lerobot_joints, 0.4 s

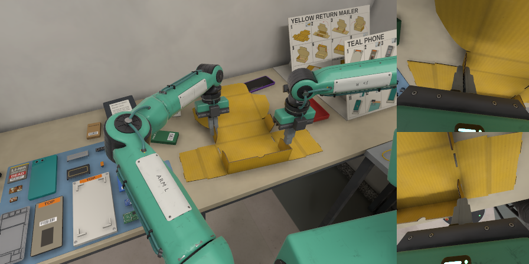R joints 115 27 -109 106 -67 78 -111, 522 -76 76, -6 0 -100, 4 -100 0, 0. L joints 102 25 -105 73 115 -95 49, 648 144 44, -29 -1 -96, 4 -100 0, 2. Torso joints 452. Base. Camera 15 308 687, 70 -12 -70, -20 -98 -3
{"right_j1.pos": 114.9, "right_j2.pos": 27.2, "right_j3.pos": -109.4, "right_j4.pos": 105.6, "right_j5.pos": -67.0, "right_j6.pos": 78.5, "right_j7.pos": -110.7, "right_grip.pos": 0, "left_j1.pos": 101.6, "left_j2.pos": 24.6, "left_j3.pos": -104.8, "left_j4.pos": 73.0, "left_j5.pos": 115.4, "left_j6.pos": -94.8, "left_j7.pos": 48.7, "left_grip.pos": 2, "t1.pos": 451.8, "forward.pos": 0.0, "left.pos": 0.0, "turn_left.pos": 0.0}

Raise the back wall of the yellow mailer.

{"right_j1.pos": 114.8, "right_j2.pos": 27.1, "right_j3.pos": -109.5, "right_j4.pos": 105.6, "right_j5.pos": -67.0, "right_j6.pos": 78.5, "right_j7.pos": -110.7, "right_grip.pos": 0, "left_j1.pos": 106.5, "left_j2.pos": 31.2, "left_j3.pos": -106.2, "left_j4.pos": 91.4, "left_j5.pos": 102.1, "left_j6.pos": -81.6, "left_j7.pos": 60.2, "left_grip.pos": 0, "t1.pos": 450.3, "forward.pos": 0.0, "left.pos": -0.1, "turn_left.pos": 0.0}
